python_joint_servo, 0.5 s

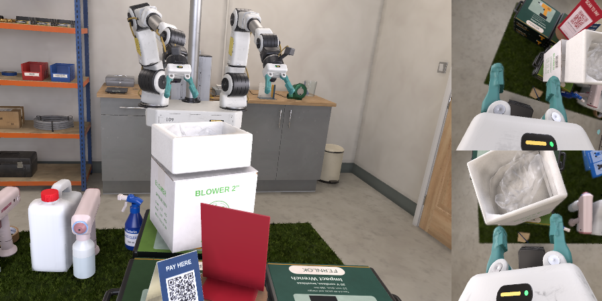R joints 44 19 61 99 -29 35 -162, 567 -110 521, 60 11 -79, 18 -98 0, 72. L joints 19 -1 15 112 -4 27 -174, 524 217 540, 67 8 -74, 13 -99 0, 72. Torso joints 760. Camera 1711 -224 705, -93 22 -30, 20 98 8
right.servo_j([0.776, 0.339, 1.067, 1.729, -0.508, 0.616, -2.829])
right.gripper.move(0.072)
left.servo_j([0.326, -0.026, 0.255, 1.956, -0.068, 0.471, -3.032])
left.gripper.move(0.072)
torso.move(0.760)

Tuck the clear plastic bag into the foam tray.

finish()
